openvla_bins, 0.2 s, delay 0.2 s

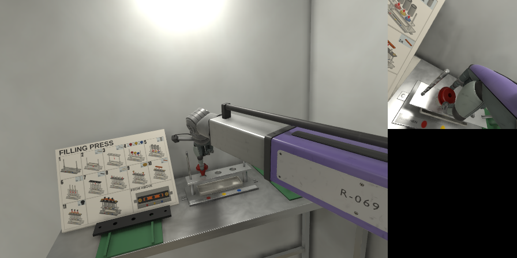R 30 136 828, 13 95 28, 1 -29 96, 12, tips 15 24 123, 16 70 123, 7 32 71, -8 28 65, -17 31 57. Base. Camera 1366, -14 -95 -29

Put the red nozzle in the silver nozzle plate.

129 138 131 128 128 128 0 128 128 128 128 128 128 128 128 128 128 128 128 128 128 128 128 128 128
